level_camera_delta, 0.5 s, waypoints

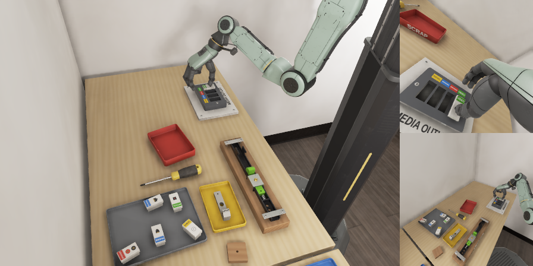R 13 713 1087, 4 100 1, -96 4 -28, 57, tips 19 15 149, 31 91 150, 8 91 150, -13 48 80. Base. Camera 776, 1 68 74, 100 -1 0

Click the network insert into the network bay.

R482475428499518505478t501512500i500494500m500494500r499500500 B500500500
